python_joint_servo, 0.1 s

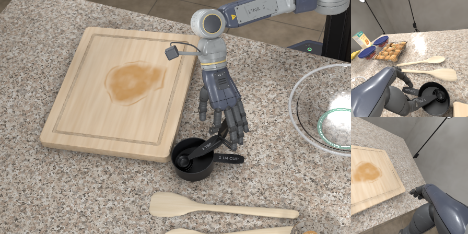R joints 6 100 -64 67 57 -97 53, 592 2 256, 0 0 -100, 100 0 0, 96, tips 15 -12 123, 21 106 124, 4 106 125, -13 107 122, -28 104 102. L joints 43 98 -95 43 60 -83 103, 646 531 140, 28 3 -96, 11 -99 0, 65, tips 20 -24 125, 21 -69 125, 4 -139 114, -16 -134 108, -36 -120 90. Torso joints 545. Camera 905 1315 1264, -14 -59 -80, -93 36 -11
right.servo_j([0.112, 1.751, -1.123, 1.174, 0.998, -1.700, 0.924])
right.gripper.move(0.096)
right.move_thumb(0.015, -0.012, 0.123)
right.move_index(0.021, 0.106, 0.124)
right.move_middle(0.004, 0.106, 0.125)
right.move_ring(-0.013, 0.107, 0.122)
right.move_little(-0.028, 0.104, 0.102)
left.servo_j([0.755, 1.714, -1.652, 0.753, 1.048, -1.446, 1.803])
left.gripper.move(0.065)
left.move_thumb(0.020, -0.024, 0.125)
left.move_index(0.021, -0.069, 0.125)
left.move_middle(0.004, -0.139, 0.114)
left.move_ring(-0.016, -0.134, 0.108)
left.move_little(-0.036, -0.120, 0.090)
torso.move(0.545)

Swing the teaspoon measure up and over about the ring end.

left.servo_j([0.587, 1.656, -1.660, 0.457, 1.034, -1.387, 1.684])
left.move_ring(-0.016, -0.134, 0.109)
left.move_little(-0.035, -0.119, 0.091)
